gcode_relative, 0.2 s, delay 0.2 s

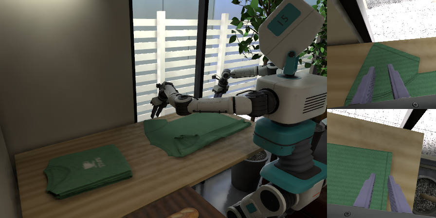R 674 -131 75, 30 4 -95, 14 -99 0, 31. L 703 372 77, 49 7 -87, 14 -99 0, 31. Base. Camera -527 1028 658, 81 -47 -36, -51 -86 0

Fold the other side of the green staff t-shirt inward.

T1 G91 G1 X19.1 Y2.8 Z-9.4 A0.3 B-2.9 C0.0 S30.5
T2 G91 G1 X21.2 Y3.0 Z-8.6 A0.4 B-3.3 C0.0 S31.2
